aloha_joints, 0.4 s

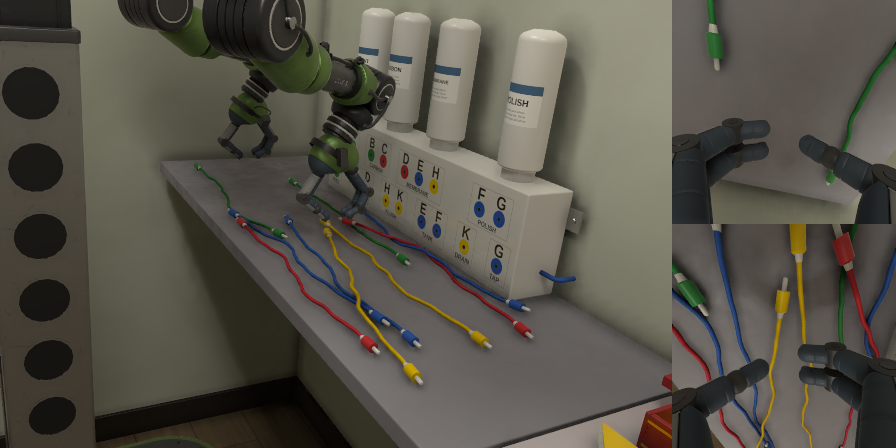R joints -30 5 73 15 -109 38, 371 -46 52, 9 -12 -99, 99 -7 10, 26, tips 0 -22 129, 12 21 131, -12 21 131. L joints 22 1 76 -18 -108 -19, 377 391 52, 9 13 -99, -100 -3 -10, 26, tips 0 22 129, 12 -21 131, -12 -21 131. Torso joints 821. Base. Camera -193 -993 436, 48 81 -34, 87 -48 9
[0.389, 0.023, 1.334, -0.313, -1.886, -0.324, 0.20, 0.000, 0.022, 0.129, 0.012, -0.021, 0.131, -0.012, -0.021, 0.131, -0.524, 0.079, 1.269, 0.262, -1.900, 0.660, 0.20, 0.000, -0.022, 0.129, 0.012, 0.021, 0.131, -0.012, 0.021, 0.131, 0.821, 0.000, 0.000, 0.000]

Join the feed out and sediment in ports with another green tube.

[0.184, 0.119, 1.225, -0.200, -1.855, -0.152, 0.21, 0.000, 0.023, 0.129, 0.012, -0.021, 0.131, -0.012, -0.021, 0.131, -0.309, 0.130, 1.209, 0.132, -1.874, 0.473, 0.20, 0.000, -0.023, 0.129, 0.012, 0.021, 0.131, -0.012, 0.021, 0.130, 0.821, 0.000, 0.000, 0.000]
